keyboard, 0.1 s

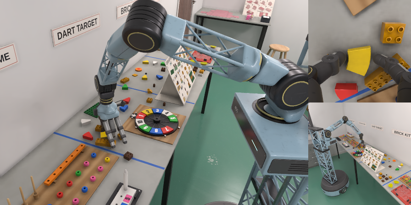R -185 807 992, 1 100 -2, 56 -2 -83, 50, tips 0 -38 176, 30 125 157, 0 36 178, -30 123 158. Base. Camera 826, 3 53 85, 100 -6 0

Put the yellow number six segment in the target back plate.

> x4 thumb 0 3 0 middle 0 -3 0
